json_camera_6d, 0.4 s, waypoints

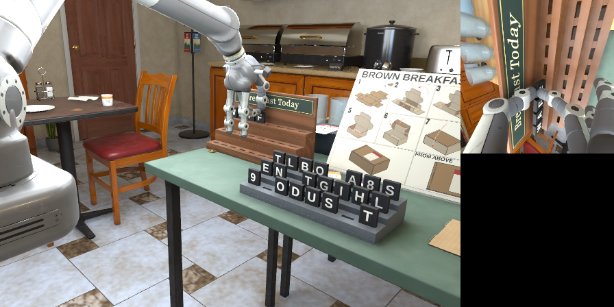R 85 -139 1132, 39 68 62, -60 70 -39, 0, tips 0 -13 175, 30 111 167, 0 9 176, -30 111 168. Base. Camera 340, 1 -96 -29
{"arm": {"position": [0.085, -0.139, 1.132], "rotation": [0.698, 0.222, -0.681, -0.602, 0.698, -0.389], "gripper": 0.000, "thumb": [0.000, -0.013, 0.175], "index": [0.030, 0.111, 0.167], "middle": [0.000, 0.009, 0.176], "ring": [-0.030, 0.111, 0.168]}, "base": [0.000, 0.000, 0.000]}

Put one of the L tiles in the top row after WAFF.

{"arm": {"position": [0.085, -0.139, 1.132], "rotation": [0.693, 0.223, -0.685, -0.588, 0.724, -0.360], "gripper": 0.023, "thumb": [0.000, -0.024, 0.176], "index": [0.030, 0.124, 0.157], "middle": [0.000, 0.022, 0.178], "ring": [-0.030, 0.125, 0.157]}, "base": [0.000, 0.000, -0.001]}
